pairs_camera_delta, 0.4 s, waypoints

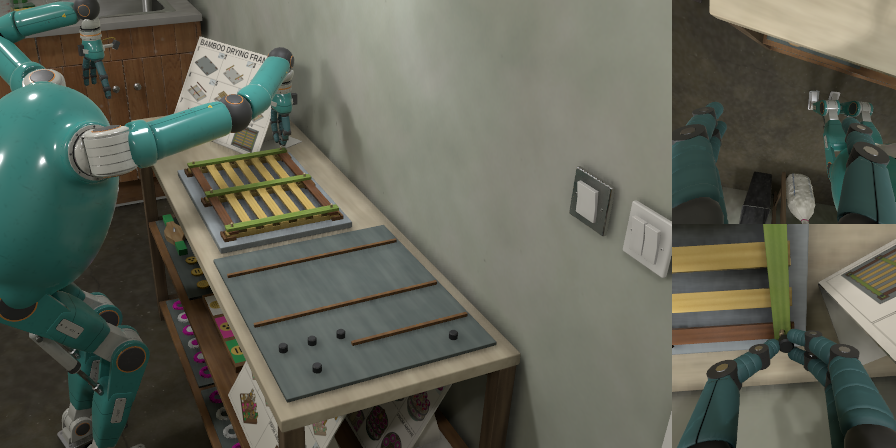R -156 -248 2259, -2 86 51, -38 -48 79, 7, tips 0 -13 145, 12 12 147, -12 12 147. L -709 -410 2331, 0 87 49, 58 40 -71, 126, tips 0 75 145, 12 -74 147, -12 -74 147. Base. Camera 958, 0 -88 -48

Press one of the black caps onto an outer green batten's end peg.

R: position x=-1 y=+1 z=-2 rotation rx=+0.3 ry=+0.2 rz=-0.3 grip=-7 thumb thumb_x=+0 thumb_y=+10 thumb_z=-4 index index_x=+0 index_y=-8 index_z=-3 middle middle_x=+0 middle_y=-8 middle_z=-3 | L: position x=+0 y=+0 z=+0 | base forward=+0 left=+0 turn_left=+0.0
